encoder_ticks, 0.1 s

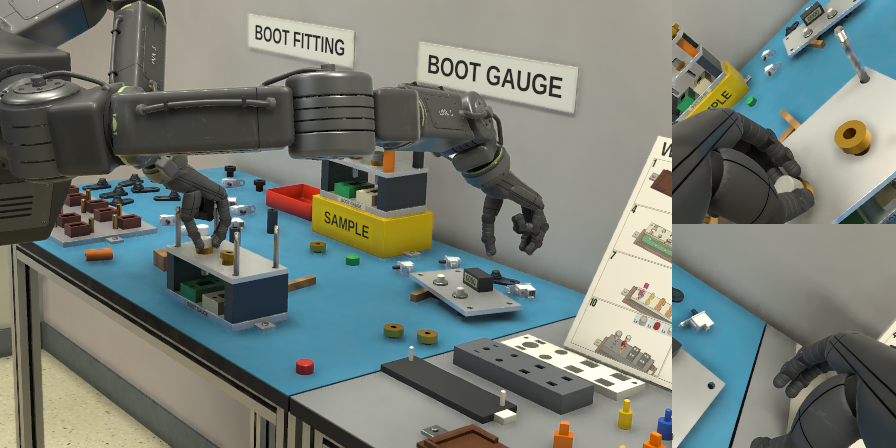R joints 100 43 -110 72 73 -52 49, 683 -302 121, 0 0 -100, 98 -19 0, 42, tips 13 12 104, 20 66 106, 5 67 106, -8 34 55, -18 33 50. L joints 121 6 -122 134 61 -73 137, 369 -13 95, 2 -2 -100, -100 -2 -2, 13, tips 18 -27 103, 20 -52 105, 4 -54 105, -9 -34 51, -18 -34 45. Torso joints 652. Base. Camera -338 -1382 549, 54 80 -27, 83 -55 4
3186,2535,798,2867,2882,1452,2611,42,13,12,104,20,66,106,5,67,106,-8,34,55,-18,33,50,3423,2112,662,3575,2740,1220,3607,13,18,-27,103,20,-52,105,4,-54,105,-9,-34,51,-18,-34,45,652,0,0,2048

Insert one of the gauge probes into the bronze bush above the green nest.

3185,2536,799,2866,2883,1453,2610,42,13,12,104,20,67,106,5,67,105,-9,34,55,-18,33,50,3423,2113,663,3574,2743,1220,3604,36,11,-14,104,20,-63,105,5,-64,105,-9,-34,54,-18,-34,47,653,0,0,2048
